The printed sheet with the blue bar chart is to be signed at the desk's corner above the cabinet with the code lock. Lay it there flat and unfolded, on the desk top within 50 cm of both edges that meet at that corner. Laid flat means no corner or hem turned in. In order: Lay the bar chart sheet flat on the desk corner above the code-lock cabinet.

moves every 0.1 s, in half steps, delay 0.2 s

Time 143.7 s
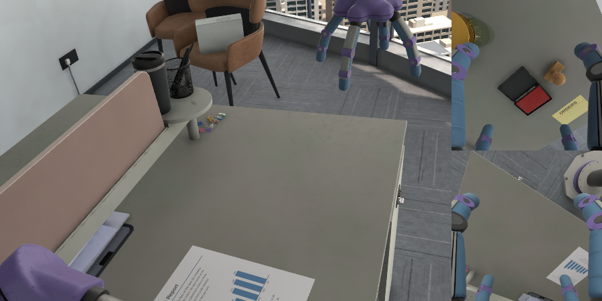C534 R565617496500600500440500420195t500390679i609500679m500609679r391500679 L436662334500600500532500595195t500610679i610500679m500390679r390500679

hold
R494506497498498504500
R483516494497496508500
R469530491493492515500
R458538486490488519500
R450542481488486525500
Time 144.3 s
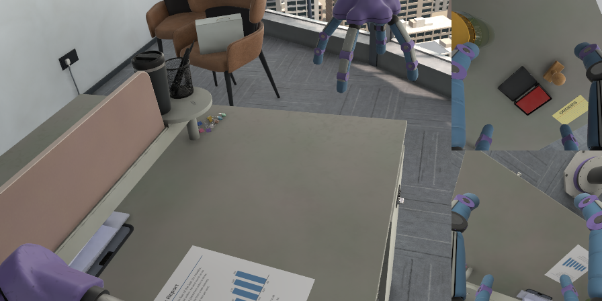C534 R561620495494600497443495418195t500390679i609500679m500609679r391500679 L436662334500600500533500595195t500610679i610500679m500390679r390500679

R446544479487486529500
R443546475485488532500
R445546475485488532500
R447546471483490534500
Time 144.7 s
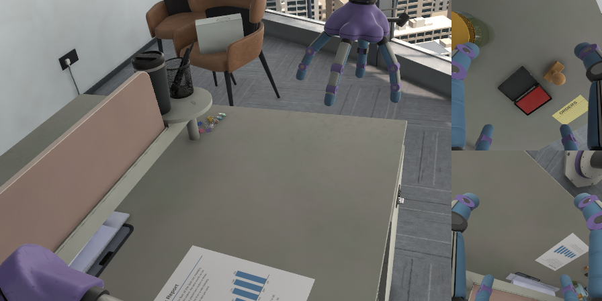C534 R552628491479597488453479414195t500390679i609500679m500609679r391500679 L436662334500600500533500595195t500610679i610500679m500390679r390500679

R449546471481490536500
R453546472483492536500
R457546474483492536500
R463546473483494538500
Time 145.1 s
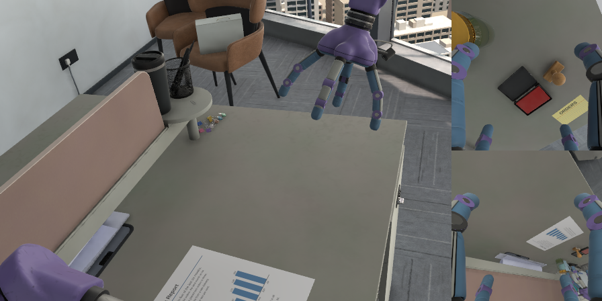C534 R539638484456586473469457415195t500390679i609500679m500609679r391500679 L436662333500600500533500595195t500610679i610500679m500390679r390500679

R469546475486496540500
R477544474488496539500
R483542473490498539500
R487538473494500539500
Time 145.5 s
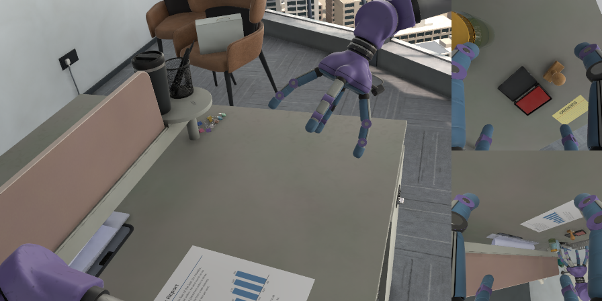C534 R532647478437568462486442419195t500390679i609500679m500609679r391500679 L436662333500600500532500595195t500610679i610500679m500390679r390500679

R491532471498504538500
R493524471502508538500
R495516472506510538500
R494506474511514535500
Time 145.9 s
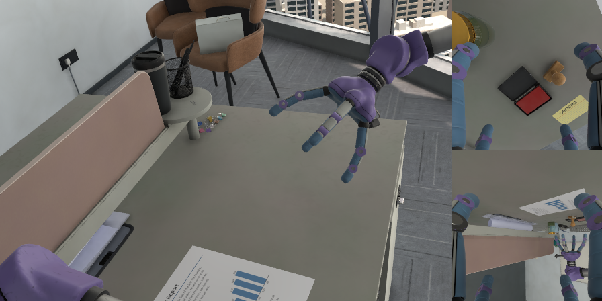C534 R530652473422549462500439421195t500390679i609500679m500609679r391500679 L436662333500600500533500595195t500610679i610500679m500390679r390500679

R492498477515520531500
R492494481518524522500
R493494485521526514500
R495496486523526506500
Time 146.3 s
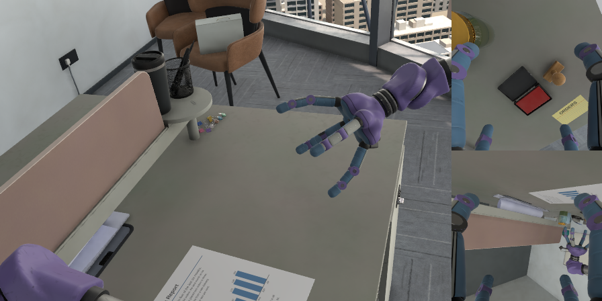C534 R528652468409532475504447415195t500390679i609500679m500609679r391500679 L436662334500600500533500595195t500610679i610500679m500390679r390500679

R497500486524526498500
R499504486525524490500
R500510484526520481500
R502514482526514473500
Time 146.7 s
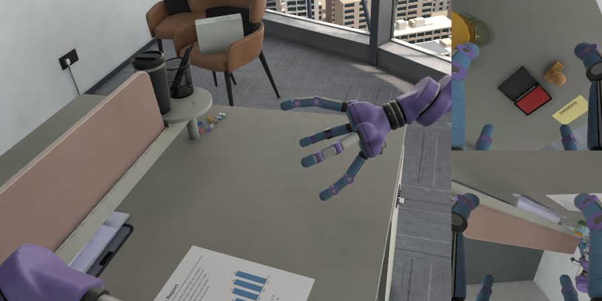C534 R527652466405532498489462408195t500390679i609500679m500609679r391500679 L436662333500600500532500595195t500610679i610500679m500390679r390500679

R502516480523508470500
R500516480521502468500
R496516478521496466500
R488518479519490464500
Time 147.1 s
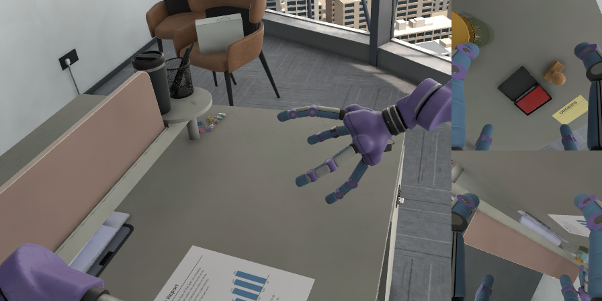C534 R527655463413548513476482405195t500390679i609500679m500609679r391500679 L436662334500600500533500595195t500610679i610500679m500390679r390500679

R478520482517486464500
R468524485513482467500
R456526486511480467500
R446532485509480467500
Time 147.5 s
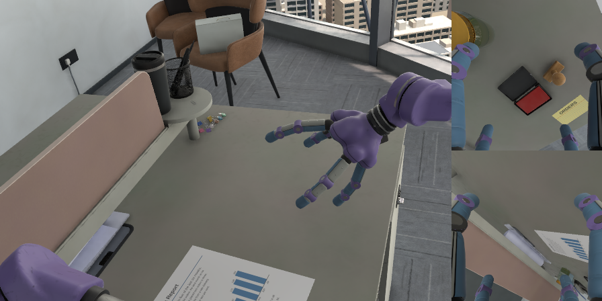C534 R524660459426566514481500402195t500390679i609500679m500609679r391500679 L436662334500600500533500595195t500610679i610500679m500390679r390500679

R438536480507478467500
R435542476505478467500
R433544472503480466500
R436544466503482464500
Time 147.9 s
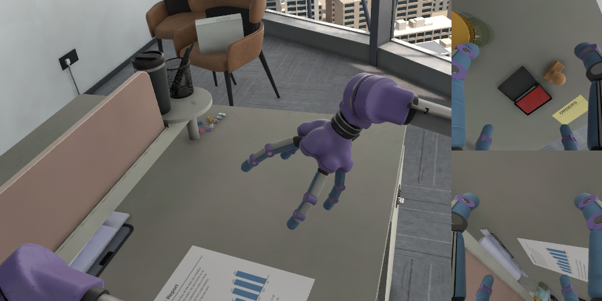C534 R513667455441580508499508400195t500390679i609500679m500609679r391500679 L436662333500600500532500595195t500610679i610500679m500390679r390500679

R440542460503484464500
R449542455503484464500
R457538454505486463500
R466534457507486463500
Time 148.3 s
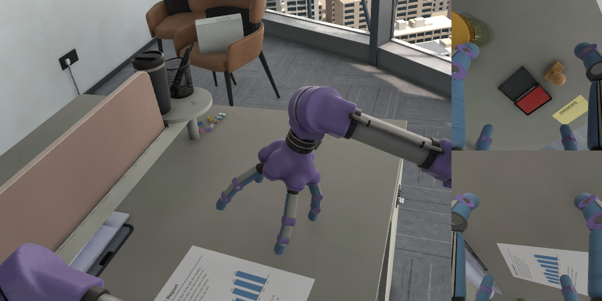C534 R501677447463593502514508401195t500390679i609500679m500609679r391500679 L436662333500600500533500595195t500610679i610500679m500390679r390500679

R474528458509488463500
R482524462509490467500
R489516469509492471500
R494512478508494477500
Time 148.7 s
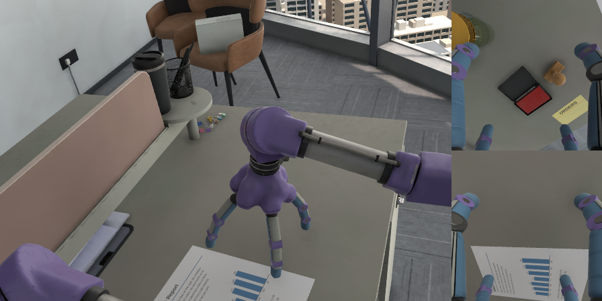C534 R495685437491600504527506404195t500390679i609500679m500609679r391500679 L436662334500600500533500595195t500610679i610500679m500390679r390500679

R497506486506494483500
R499504492505496489500
R502502496
hold
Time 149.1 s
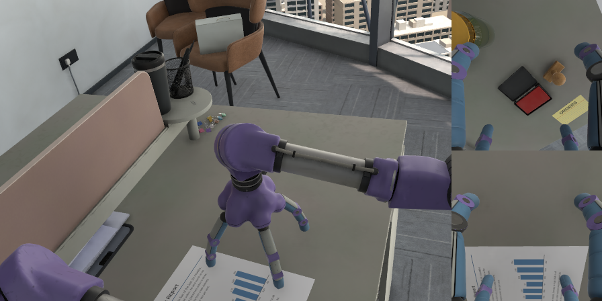C534 R494686434504600509532507406195t500390679i609500679m500609679r391500679 L436662334500600500533500595195t500610679i610500679m500390679r390500679

R500500500
hold
R500502500
R500512500
R500524500
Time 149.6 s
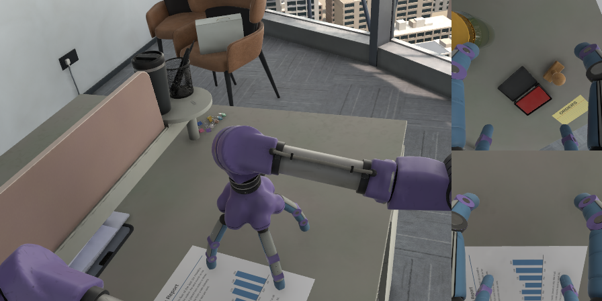C534 R494686433504600509532507406195t500390679i609500679m500609679r391500679 L436662334500600500533500595195t500610679i610500679m500390679r390500679

R500526502
R500522500
R500520500
R500518502
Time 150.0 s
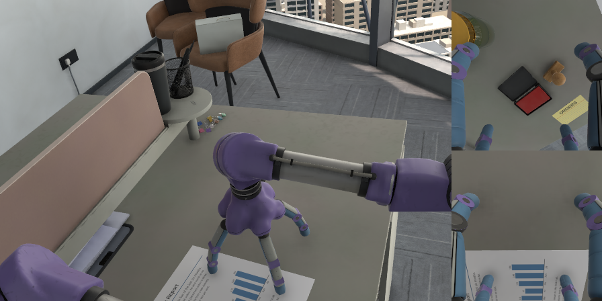C534 R495691434505600509532507406195t500390679i609500679m500609679r391500679 L436662333500600500533500595195t500610679i610500679m500390679r390500679

R505516510
R512514523
R520512542r499498500
R528512566m501496502
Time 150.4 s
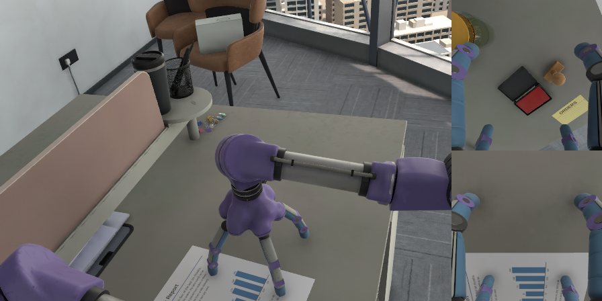C534 R495692435503600507533505406195t500390679i609500679m498613678r389502678 L436662333500600500532500595195t500610679i610500679m500390679r390500679

R538512583504500498500m502495502r501496501
R543510596506498497500m503494503r502496501
R546510604m504493503
R546510606506498497500m505493503r503496501
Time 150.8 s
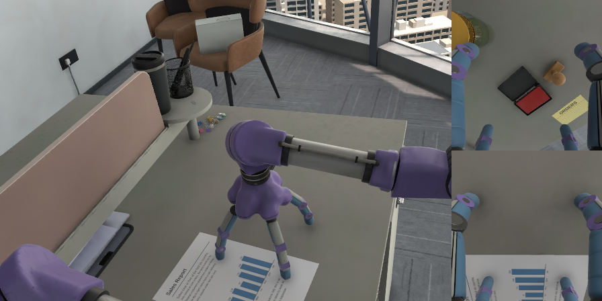C534 R500693448503600506533505406195t500390679i609500679m497613677r388502678 L436662333500600500533500595195t500610679i610500679m500390679r390500679

R546510606m505492503r503496501
R546510604506498497500m505492503r504496501
R546510602508498497500m505492503
R546510604508498497500
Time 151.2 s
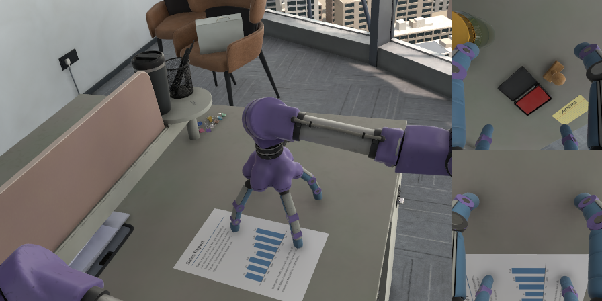C534 R508693469503600505534504406195t500390679i609500679m499612678r389500679 L436662333500600500533500595195t500610679i610500679m500390679r390500679

R546510604508498497500m504492503
R546510604r502497501
R548512604508498497500
R548512604m503492503
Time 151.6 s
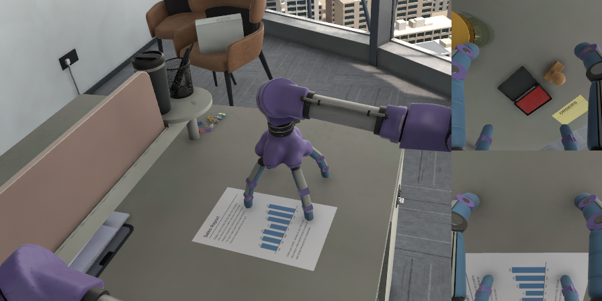C534 R518693492503600506535504407195t500390679i609500679m500611679r390499679 L436662333500600500533500595195t500610679i610500679m500390679r390500679

R548512604508498497500
R546512604r503498501
R546512604508498499500
R546512600
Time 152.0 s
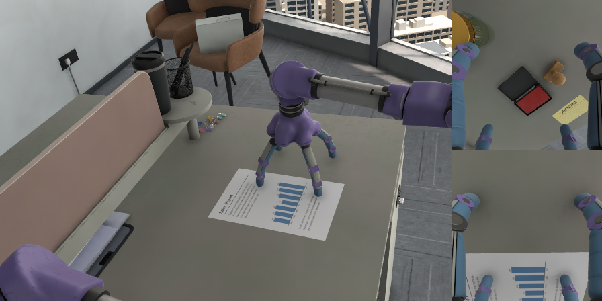C534 R525693510503600505536504407195t500390679i609500679m500610679r390499679 L436662333500600500533500595195t500610679i610500679m500390679r390500679

R541512591508498497500
R533510575
R525510556r503499502
R520510536510498499500
